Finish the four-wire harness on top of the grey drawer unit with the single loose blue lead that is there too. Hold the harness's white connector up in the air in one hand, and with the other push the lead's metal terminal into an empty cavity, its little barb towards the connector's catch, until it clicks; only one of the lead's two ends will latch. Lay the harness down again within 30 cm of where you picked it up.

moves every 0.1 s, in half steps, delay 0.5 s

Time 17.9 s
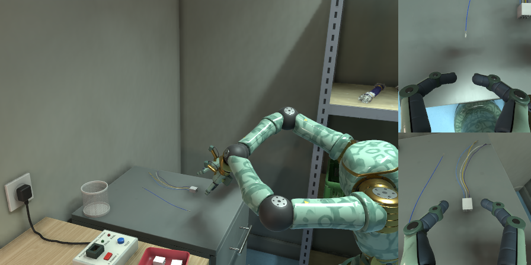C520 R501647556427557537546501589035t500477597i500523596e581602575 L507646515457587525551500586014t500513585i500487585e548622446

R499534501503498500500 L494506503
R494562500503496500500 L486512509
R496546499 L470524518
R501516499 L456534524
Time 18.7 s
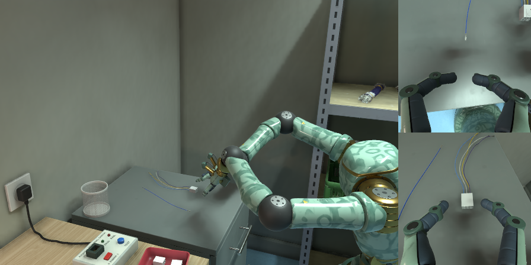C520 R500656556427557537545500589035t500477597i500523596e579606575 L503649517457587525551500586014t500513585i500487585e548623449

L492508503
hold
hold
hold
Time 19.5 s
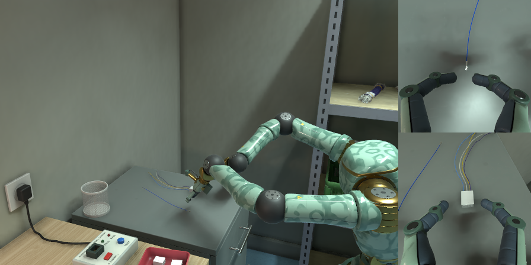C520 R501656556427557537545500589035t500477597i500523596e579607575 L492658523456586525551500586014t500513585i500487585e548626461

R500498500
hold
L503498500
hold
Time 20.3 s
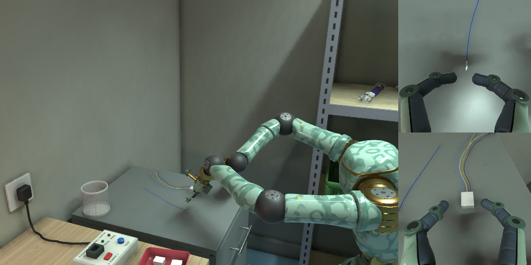C520 R500656556427557537545500589035t500477597i500523596e579607575 L492658523456586525551500586014t500513585i500487585e548626461

L495540509
L495536506
L497530503
L500522500
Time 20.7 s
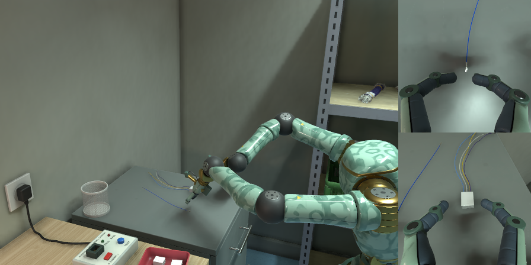C520 R500656556427557537545500589035t500477597i500523596e579607575 L491661524456586525551500586014t500513585i500487585e548628463

L504512498
L504508498
hold
R501498499
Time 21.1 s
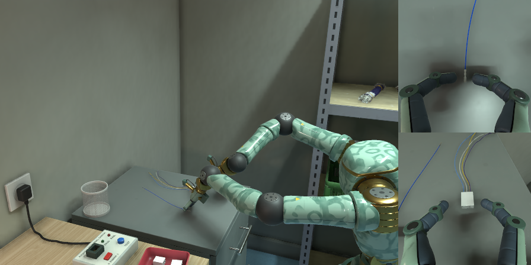C520 R500656556427557537545500589035t500477597i500523596e579607575 L489669526457586526551500586014t500513585i500487585e549631466

Li500501501
hold
Lt500496501i500505501
L503500497
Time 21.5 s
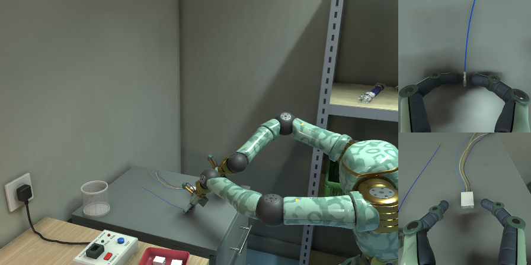C520 R500656556426557537545500589035t500477597i500523596e579607575 L489671526456586526552500586014t500512584i500487584e550632467

L503498497
Lt500497500i500505500
Lt500497500i500505500
Lt500497500i500505500
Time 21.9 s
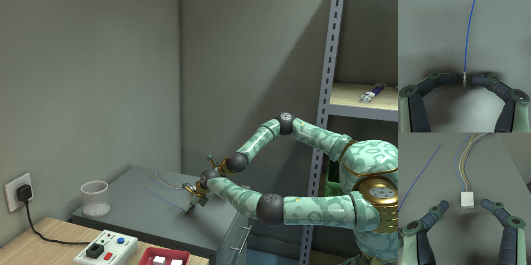C520 R500656556427557537545500589035t500477597i500523596e579607575 L489671526456586526552500586014t500512584i500487584e550632467

Lt500497500i500505500
L506498497t500497500
L511498494t500500499i500502498
L518500489t500498497i500506495
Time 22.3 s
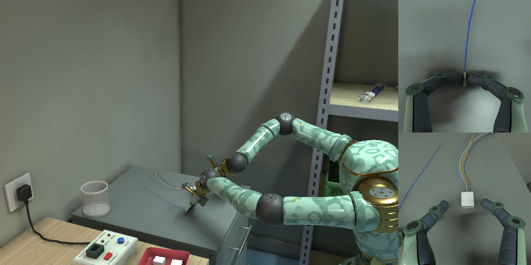C520 R500656556427557537545500589035t500477597i500523596e579607575 L489671526457586526552500586003t500507584i500494585e550632467

L530500482
L542498476t500497498i500505497
L544496473t500498500i500503499
L543496474
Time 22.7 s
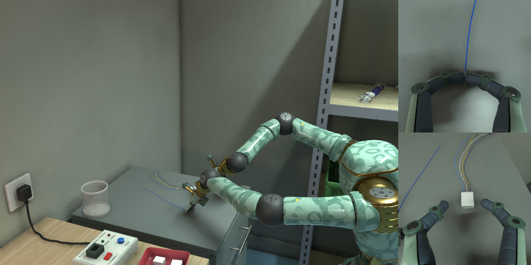C520 R500656556427557537545500589035t500477597i500523596e579607575 L490671526457586526551500586000t500506585i500496585e549632466

L535498480t500498499
L524498486i500504498
L512498492
hold
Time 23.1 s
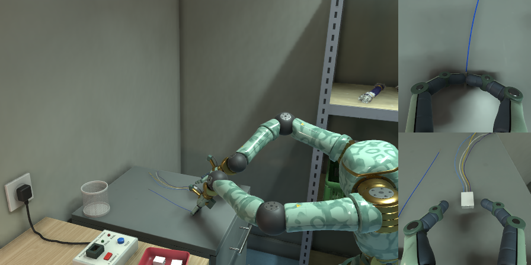C520 R500656556427557537545500589035t500477597i500523596e579607575 L496671522457586526551501586000t500506584i500496584e548633458

hold
hold
hold
hold
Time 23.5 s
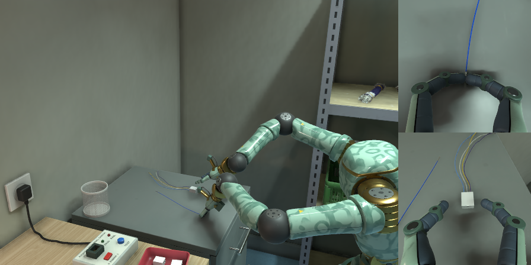C520 R500656556427557537545500589035t500477597i500523596e579607575 L502671518457586526551500586000t500506584i500496585e548634450

L500498500
hold
hold
hold
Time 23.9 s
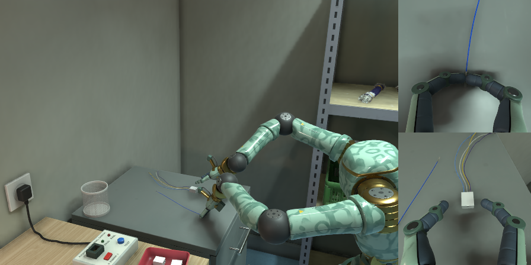C520 R500656556427557537545500589035t500477597i500523596e579607575 L502671518457586526551500586000t500506584i500496585e548634450

Lt500499499i500502499
Lt500500499i500501500
Lt500502500i500498500
Lt500505500i500495500
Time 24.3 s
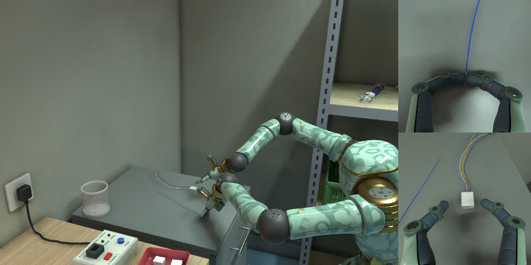C520 R500656556427557537545500589035t500477597i500523596e579607575 L502671518457586526551500586000t500506584i500496585e548633450

Lt500506501i500491500
Lt500504500
Lt500502500i500495500
hold
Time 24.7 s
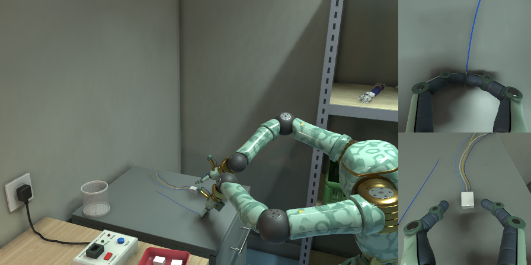C520 R500656556427557537545500589035t500477597i500523596e579607575 L502671518457586526551500586000t500507584i500496585e548633450

hold
hold
hold
hold
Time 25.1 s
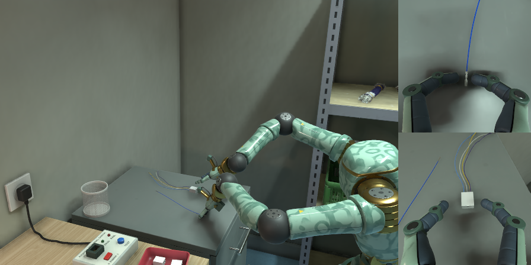C520 R500656556427557537545500589035t500477597i500523596e579607575 L502671518457586526551500586012t500512584i500489585e548633450

hold
hold
L503494500
L503486500
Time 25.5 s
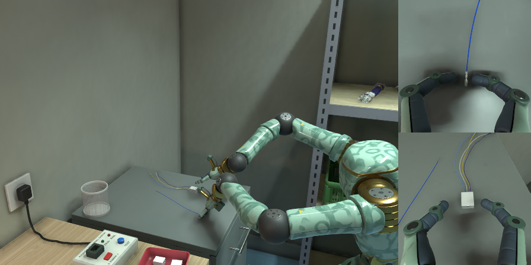C520 R500656556427557537545500589035t500477597i500523596e579607575 L502671518457586526551500586014t500513584i500488585e548633450

L503478500497500494500
L501472499494500489500
L499468499489500482500
L499466501485500475500
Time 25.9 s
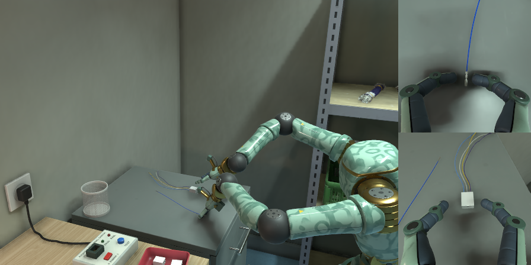C520 R500656556427557537545500589035t500477597i500523596e579607575 L502671518457586526551500586014t500513584i500488585e548633450

L500468500482500472500
L500470500483500474500
L503478500489500479500
L503486500494500486500
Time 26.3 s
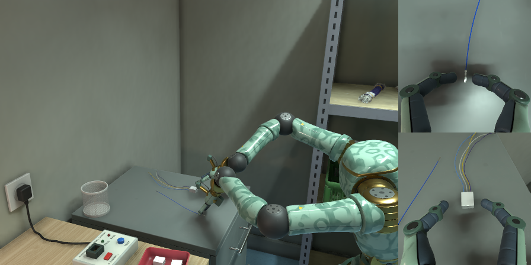C520 R500656556427557537545500589035t500477597i500523596e579607575 L502666518462590523551500586014t500513584i500488585e548631451

L503492497496500493500
hold
L503498497
hold
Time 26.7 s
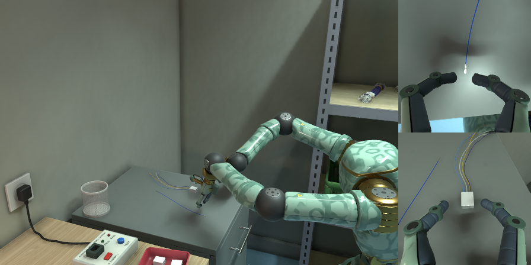C520 R500656556427557537545500589035t500477597i500523596e579607575 L502660519480597511551500586014t500513584i500488585e548625462

hold
R500504500 L500506500
R499512501 L499514501500502500500
R493524504 L496526504500504500500
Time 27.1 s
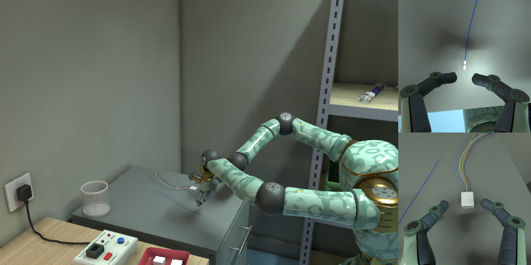C520 R500656556427557537545500589035t500477597i500523596e579607575 L502659518485598509552500586014t500513584i500488585e549623466

R489532506500502500500 L495534506500506500500
R488534508 L494536503500506500500
R488532508 L496532502501504501500
R489526506 L500526500
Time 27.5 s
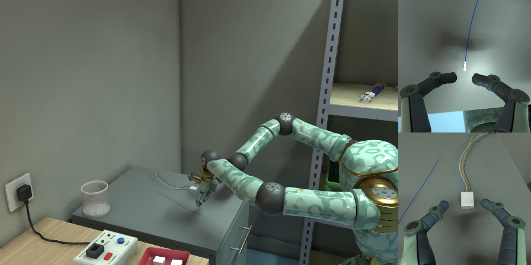C520 R500657556427557537545500589035t500477597i500523596e579608575 L501660519485598509552500585014t500513584i500488585e549623467

R490518505 L501520499
R493510502 L503514497
R496504502 L504506498
R500502500 L504502498
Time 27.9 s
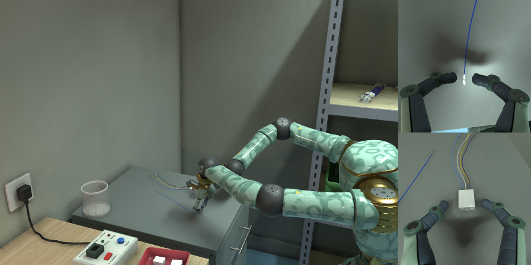C520 R497664558427557537546500589035t500477597i500523596e577611573 L500667520486599509555500583014t500513584i500488585e550626469

hold
hold
Lt500501501
Rt500505500i500496501
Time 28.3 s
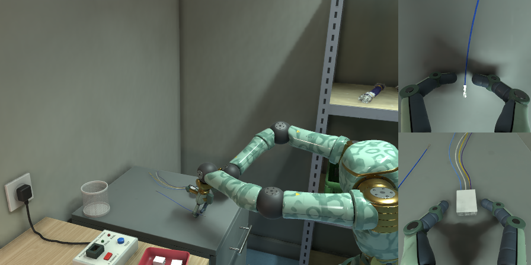C520 R495668559427557537546500589035t500477597i500523596e575615572 L499671520485598510555500583014t500512584i500488584e550629470

hold
Rt500505500i500495500 Li500500501
Rt500506500i500495500 Lt500501502
Rt500506500i500494500 Li500500502
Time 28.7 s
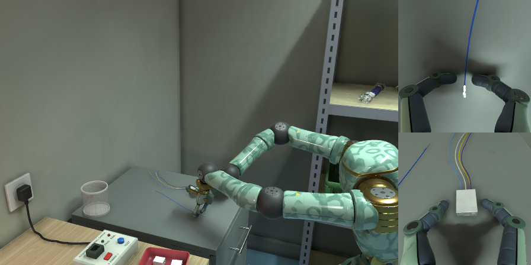C520 R495668559427557537546500589035t500477597i500523596e575615572 L499671520485598510555500583014t500512584i500488584e550629470

Rt500506500i500495500
Rt500506500i500494500
Rt500508497i500488496
Rt500521488i500469481
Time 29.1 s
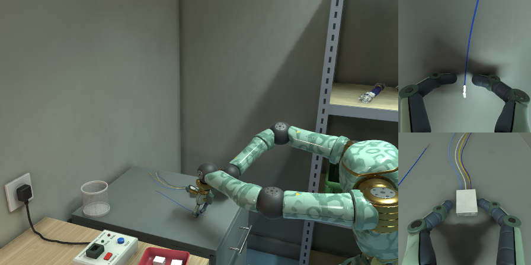C520 R495668559427557537546500589024t500483597i500518597e575615572 L499671520485598510555500583014t500512584i500488584e550629470

Rt500530476i500460462
Rt500531474i500459458
Rt500531474i500459458
Rt500530476
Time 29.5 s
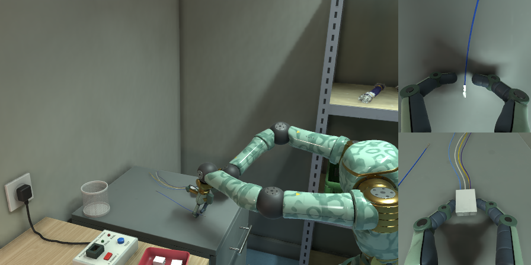C520 R495668559427557537546500589018t500487597i500516598e575615572 L499671520485598510555500583014t500512584i500488585e550629470

hold
Ri500458457 Lt500502502
Lt500496501i500505501
Li500505500
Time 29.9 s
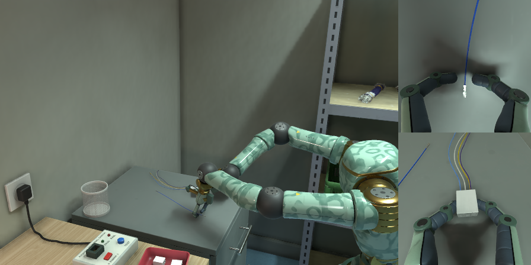C520 R495668559427557537546500589014t500490595i500515597e575615572 L499671520485598510555500583014t500512584i500488585e550629470

Lt500496500i500505500
Lt500497500i500505500
Lt500497500i500505500
hold
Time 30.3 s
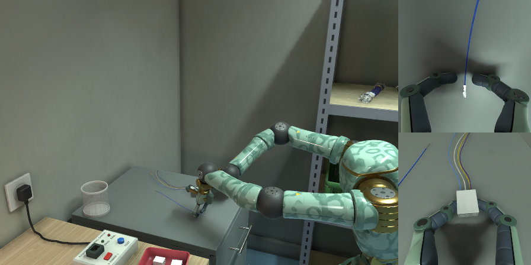C520 R495668559427557537546500589014t500490595i500515597e575615572 L499671520485598510555500583013t500512584i500488585e550629470

Lt500497501i500504501
Lt500497501
Lt500497501i500504501
Lt500496500i500505500
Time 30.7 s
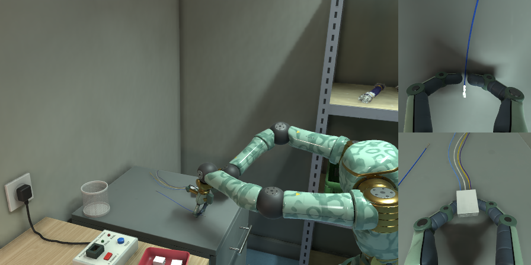C520 R495668559427557537546500589014t500490595i500515597e575615572 L499671520485598510555500583002t500507584i500494584e550629470

Lt500496500i500505500
Lt500499499i500503499
Lt500496497i500507496
Li500508495
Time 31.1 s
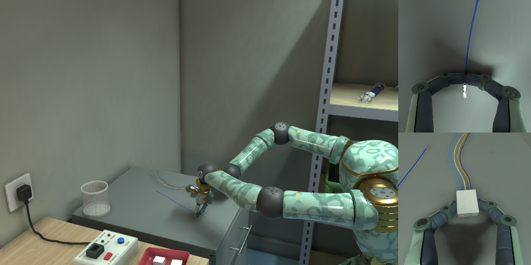C520 R495668559427557537546500589014t500490595i500515597e575615572 L499671520485598510555500583000t500505584i500497585e550629470

hold
Li500507496
hold
hold
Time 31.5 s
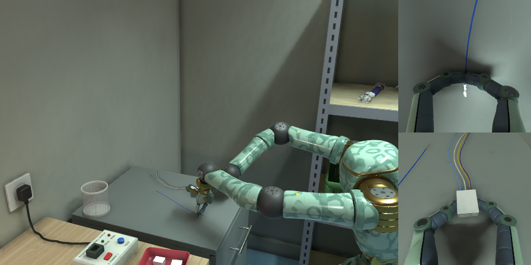C520 R495668559427557537546500589014t500490595i500515597e575615572 L499671520485598510555500583000t500505585i500497585e550629470

R501494499 L504500498
R501488499 L504496498
R503480500 L503490497
R503472500t500529477i500459456 L503482497
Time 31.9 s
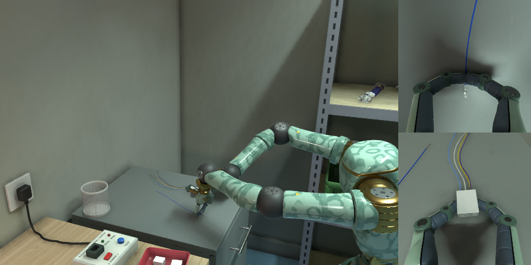C520 R495668559427557537546500589014t500490595i500515597e575615572 L499671520485598510555500583000t500505584i500497585e550629470

R504460498 L506478497t500496497i500506496
R503450497 L507474496t500497498i500505497
R501446499e503462491 L508466494e499494501
R503448500e502454483 L512458492e498484490
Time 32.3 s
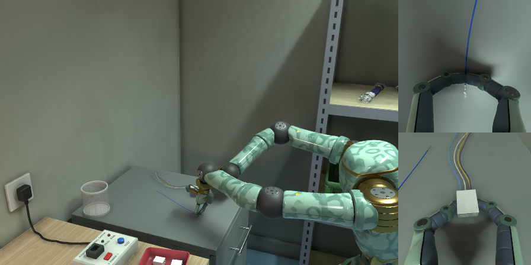C520 R494666559427557537546500589014t500490595i500515597e576614572 L499671520485598510555500583000t500505585i500497585e550628470

R501460499e499464483 L515452490
R503474497e498480487 L515450490
R503486500 L512460492
L508474494
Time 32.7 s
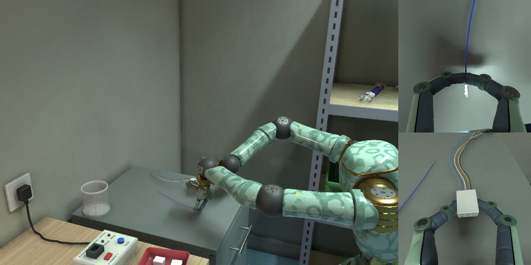C520 R495658559427557537546500589014t500490595i500515597e577610573 L500666520485598510555500583000t500505585i500497585e550626469

R501498499
L504496496
hold
hold
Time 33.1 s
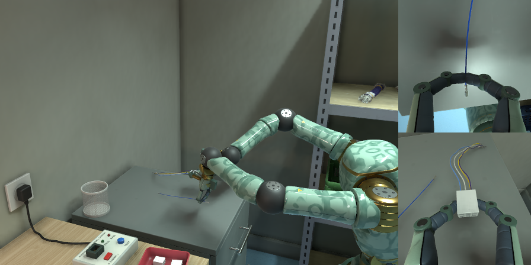C520 R495651559427557537546500589014t500490595i500515597e578601571 L502656519485598510555500583000t500505585i500497585e549622466

hold
hold
hold
L504500498
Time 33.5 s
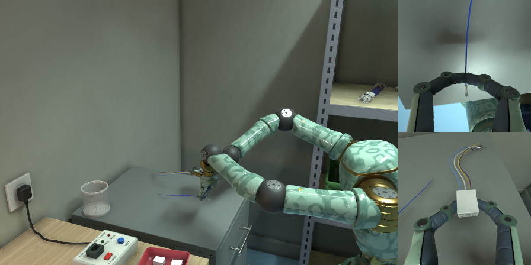C520 R495650559427557537546500589014t500490595i500515597e578601571 L502654518485598510555500583000t500505585i500497585e549620465

hold
hold
hold
R504494496494504503500 L504494496504500498500
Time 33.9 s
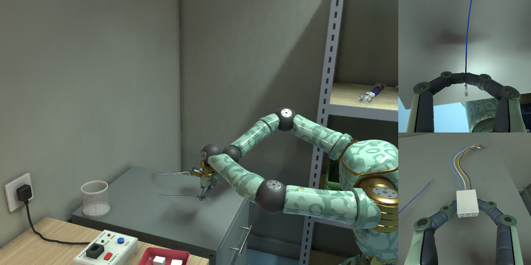C520 R495650559427557537546500589014t500490595i500515597e578601571 L502654518485598510555500583000t500505585i500497585e549621465

R507490493488508508500 L504490493510498498500
R509484487478514512500t500529478 L507486490518494498500
R511480483468520520500 L507484487524492498500
R512478481463524523500 L505480486527492498500
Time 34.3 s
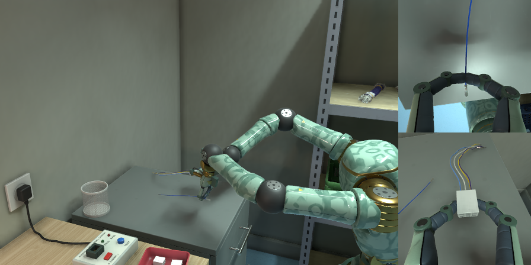C520 R495650559427557537546500589014t500490595i500515597e578601571 L503654518485598510555500583000t500505585i500497585e549621465

R513476480460524523500 L505478486528492496500
R513474480461524524500 L508478486530492495500
R513474477461524524500 L508478486532492495500
R512476478460524523500 L507478484532492495500
